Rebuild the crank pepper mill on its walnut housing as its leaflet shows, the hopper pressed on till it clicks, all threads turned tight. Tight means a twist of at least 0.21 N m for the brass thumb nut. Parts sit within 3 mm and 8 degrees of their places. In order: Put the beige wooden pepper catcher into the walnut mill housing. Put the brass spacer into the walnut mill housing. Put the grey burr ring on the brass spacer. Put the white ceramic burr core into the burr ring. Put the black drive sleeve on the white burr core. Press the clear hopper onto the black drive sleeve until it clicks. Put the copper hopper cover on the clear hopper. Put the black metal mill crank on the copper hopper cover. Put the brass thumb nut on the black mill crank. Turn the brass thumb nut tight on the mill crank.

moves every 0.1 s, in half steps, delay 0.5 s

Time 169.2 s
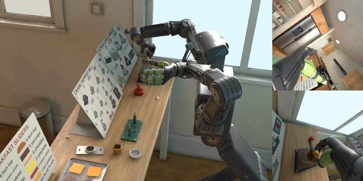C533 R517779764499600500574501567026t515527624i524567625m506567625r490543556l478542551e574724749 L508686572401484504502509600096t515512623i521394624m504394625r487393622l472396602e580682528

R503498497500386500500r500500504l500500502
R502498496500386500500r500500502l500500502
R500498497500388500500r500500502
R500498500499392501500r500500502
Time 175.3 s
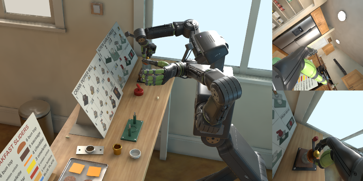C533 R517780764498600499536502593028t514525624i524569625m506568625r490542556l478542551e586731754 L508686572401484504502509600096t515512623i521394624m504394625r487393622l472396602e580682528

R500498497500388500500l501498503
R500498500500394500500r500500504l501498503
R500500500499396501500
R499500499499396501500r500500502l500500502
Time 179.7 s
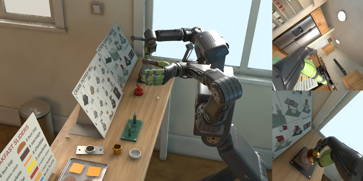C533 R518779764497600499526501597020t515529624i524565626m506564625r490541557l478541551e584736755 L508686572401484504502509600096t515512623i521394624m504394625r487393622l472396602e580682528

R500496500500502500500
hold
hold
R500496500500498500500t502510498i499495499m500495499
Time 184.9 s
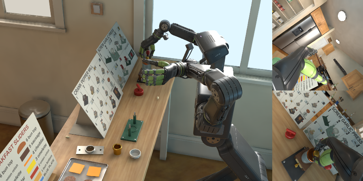C533 R518779764498600499401498484018t515531624i525564625m506565625r490541557l478541551e611755756 L508686572401484504502509600096t515512623i521394624m504394625r487393622l472396602e580682528

R501498499501546499500
R501498499501552499500
R500496500500540500500
R500496500500520500500
hold
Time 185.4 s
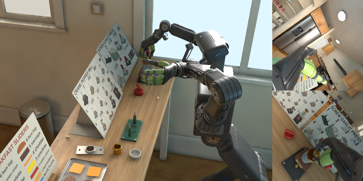C533 R518779764498600498400498491018t515531624i525564625m506565626r490543556l478542551e612756755 L508686572401484504502509600096t515512623i521394624m504394625r487393622l472396602e580682528

hold
R500498500501522499500
R501498499501542499500
R501498499500550500500
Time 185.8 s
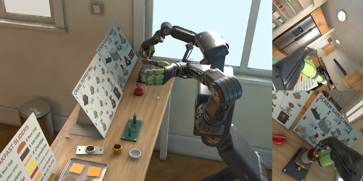C533 R518779764498600499402498520018t515531624i525564625m506565626r490543556l478542551e613757755 L508686572401484504502509600096t515512623i521394624m504394625r487393622l472396602e580682528

R500498500499548499500
R500496500499532499500
R501496501501512499500
hold
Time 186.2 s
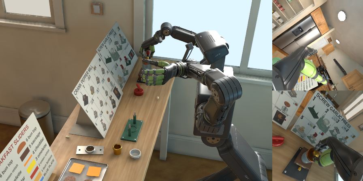C533 R518779764498600499404498528018t515531624i525564625m506565625r490543556l478542551e613756755 L508686572401484504502509600096t515512623i521394624m504394625r487393622l472396602e580682528

hold
R503498500500522500500
R501498499500544500500
R500498500500552497500t504523491i497486495
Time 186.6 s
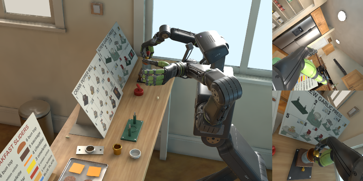C533 R518779764498600498418499557018t515531624i525564625m506565626r490543556l478542551e612754755 L508686572401484504502509600096t515512623i521394624m504394625r487393622l472396602e580682528

R501496501500548497500
R503496500501530499500
R503498500501512499500
hold
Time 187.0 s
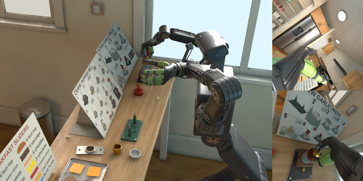C533 R518779764497600499422499562018t515531624i525564625m506565626r490543556l478542551e611754755 L508686572401484504502509600096t515512623i521394624m504394625r487393622l472396602e580682528

hold
R503496500499522499500
R503496500499544499500
R503498500501552499500
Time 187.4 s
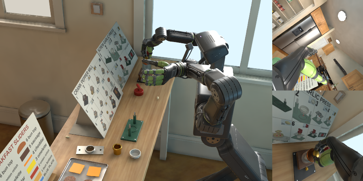C533 R518779764498600500445499583018t514531624i525563625m506565625r490543556l478542551e606750756 L508686572401484504502509600096t515512623i521394624m504394625r487393622l472396602e580682528

R503496500501550499500e459468498
R504496502500532497500t507524491
hold
hold
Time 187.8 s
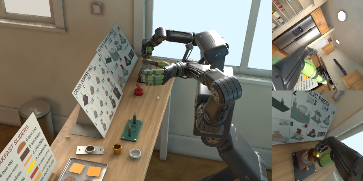C533 R518779764498600499450500587018t514531624i525563625m506565625r490543556l478542551e605749756 L508686572401484504502509600096t515512623i521394624m504394625r487393622l472396602e580682528

R506498500500524500500t510524491i496488496
R506498500500546500500
R504498499500552497500
R504498499500550497500
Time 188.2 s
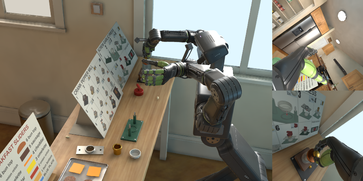C533 R518779764498600500480500598018t512530624i525562625m506565625r490543556l478542551e597744757 L508686572401484504502509600096t515512623i521394624m504394625r487393622l472396602e580682528

R504496499500532497500
R506496500499514499500
R507498499t511525491
hold
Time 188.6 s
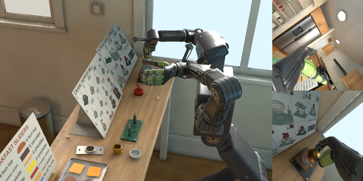C533 R518779764497600500495500600018t512530624i524563625m506564625r490543556l478542551e594741756 L508686572401484504502509600096t515512623i521394624m504394625r487393622l472396602e580682528

R506498497500506497500
R506498497500524497500
R506498497499542499500e466476491
R504498499499552499500t512526490m499489495e462464486
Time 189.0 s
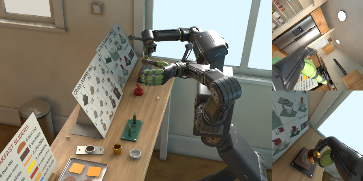C533 R517779764497600500518501598019t512530624i524562625m506564625r490543556l478542551e588739756 L508686572401484504502509600096t515512623i521394624m504394625r487393622l472396602e580682528

R501496499500550500500e462460484
R499496499501532499500t513526491i498485495m500493498
hold
R499498501
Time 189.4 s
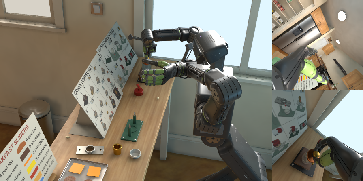C533 R517779764498600500525500597019t512530624i524563625m506564625r490543556l478542551e586738755 L508686572401484504502509600096t515512623i521394624m504394625r487393622l472396602e580682528

hold
R499498501500504500500
R499498501500514500500t515526490i496484494e489486494
R499498501500526500500
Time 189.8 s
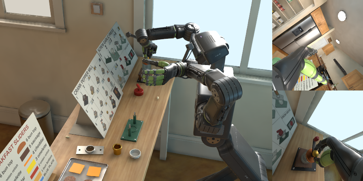C533 R518779763498600500553501585018t511530624i524564625m505561624r490543556l478542551e580731753 L508686572401484504502509600096t515512623i521394624m504394625r487393622l472396602e580682528

R499498501499530499500e478478488
R500498500499530499500e479476487
R501498499500520500500t507526490i497486495m500492496
Rt498522492m500490496
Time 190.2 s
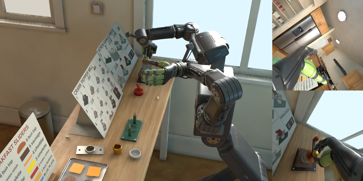C533 R518779763498600500555501584018t512530624i525564625m506561625r490543556l478542551e579731753 L509686572401484504502509600096t515512623i521394624m504394625r487393622l472396602e580682528

Rt491513495i498489495m500489495
Rt489514494i499493497
Rt492511496i499495498m500492497
R504496490499498499500t498504499i500498500m500497499
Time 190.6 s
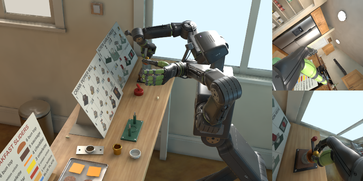C533 R517779764498600500571501570013t527534623i524561625m506563625r490543556l478542551e575726750 L508686572401484504502509600096t515512623i521394624m504394625r487393622l472396602e580682528

R504496490499494499500t501499500i500501500m500501500
R504496490500482500500t500497500i500503500m500503500
R503496492499466501500t499495500i499504500m500505500
R503496494497434500500t492489502i499506500m500506500r500498504l500498504
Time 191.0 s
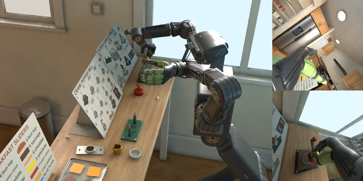C533 R517780765498600501572501569007t529538621i523559624m506562625r490543556l478542551e575726750 L508686573401484504502509600096t515512623i521394624m504394625r487393622l472396602e580682528

R504498496499404499500t490486503i499507500l500499503
R504500496500390500500t487486503r500498507l501498506
R503498497500388500500t489494501i500502500r500500504
R503496497500388500500t493500500r500500504l500500503
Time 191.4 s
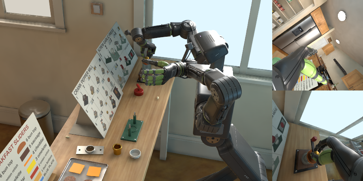C533 R518780764498600501568501573011t531537621i524563625m506564625r490543556l478542551e576727750 L508686572401484504502509600096t515512623i521394624m504394625r487393622l472396602e580682528

R501498499500388500500t497503500i501499501l500500502
R501498499501390501500r500500502l500500502
R500498497501390501500r500500502
R499498499500392500500
